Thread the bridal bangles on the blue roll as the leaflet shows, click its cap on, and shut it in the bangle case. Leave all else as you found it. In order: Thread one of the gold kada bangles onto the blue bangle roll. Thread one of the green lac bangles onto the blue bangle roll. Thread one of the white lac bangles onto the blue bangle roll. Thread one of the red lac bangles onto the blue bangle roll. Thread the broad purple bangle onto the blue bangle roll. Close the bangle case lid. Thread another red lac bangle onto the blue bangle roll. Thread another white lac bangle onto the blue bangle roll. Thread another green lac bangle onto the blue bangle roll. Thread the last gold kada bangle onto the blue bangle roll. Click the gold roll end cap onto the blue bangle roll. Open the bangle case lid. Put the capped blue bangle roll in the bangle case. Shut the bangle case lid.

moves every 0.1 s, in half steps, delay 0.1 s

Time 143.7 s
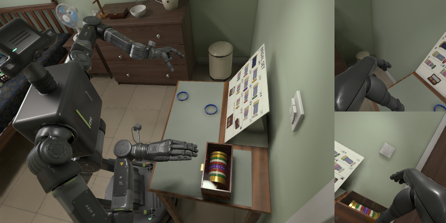C550 R483675343576565500564425485096t515488623i521603625m504606626r487607622l472604602e428671267 L478678481561574471450508414095t515508624i524399626m506398625r490460566l479461560e373627515

hold
R503500499
hold
hold
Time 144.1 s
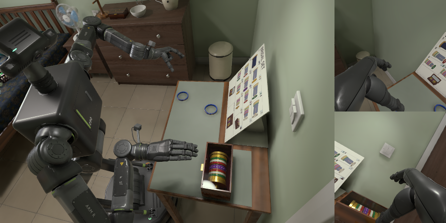C550 R483675343576565500564425485096t515488623i521603625m504606626r487607622l472604602e428671268 L478678481561574471450508414095t515508624i524399626m506398625r490460566l479461560e373627515

hold
hold
hold
hold
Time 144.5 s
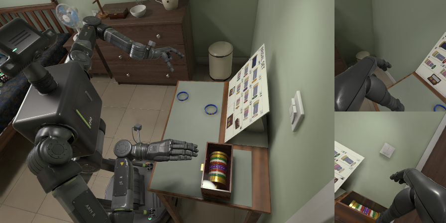C550 R483675343576565500564425485096t515488623i521603625m504606626r487607622l472604602e428671268 L478678481561574471450508414095t515508624i524399626m506398625r490460566l479461560e373627515

done
